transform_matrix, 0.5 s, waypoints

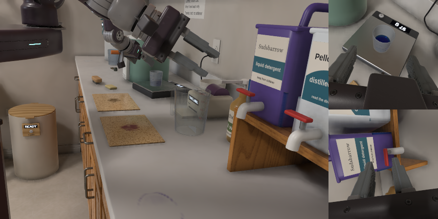R 650 57 286, 78 39 -49, -32 -41 -85, 32. L 134 674 164, 14 82 -55, 99 -17 -1, 94. Camera 842 -507 369, -42 86 -30, 89 46 5
right matrix: 0.531 -0.325 0.782 0.650 -0.824 -0.411 0.389 0.057 0.195 -0.852 -0.486 0.286; gripper: 0.032
left matrix: 0.096 0.986 0.135 0.134 0.542 -0.166 0.824 0.674 0.835 -0.006 -0.551 0.164; gripper: 0.094

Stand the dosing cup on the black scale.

right matrix: 0.532 -0.324 0.782 0.650 -0.824 -0.411 0.390 0.058 0.195 -0.852 -0.486 0.286
left matrix: 0.096 0.986 0.135 0.133 0.543 -0.165 0.823 0.672 0.834 -0.006 -0.551 0.166
